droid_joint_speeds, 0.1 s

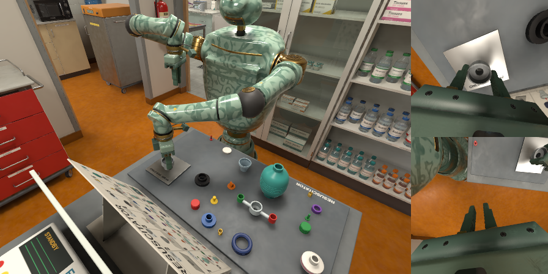R joints 125 43 -87 132 -100 113 -58, 332 -149 271, 0 0 -100, 94 34 0, 18. L joints 97 4 -102 64 121 -93 55, 559 9 55, -1 0 -100, 53 85 0, 49. Torso joints 287. Base. Camera 925 488 625, -62 -49 -61, -63 77 2

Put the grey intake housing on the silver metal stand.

[0.00, 0.00, 0.00, 0.00, 0.00, 0.00, 0.00, 0.83, -0.01, 0.00, -0.01, 0.01, 0.00, 0.00, 0.01, 0.46, 0.000, 0.000, 0.000, 0.00]
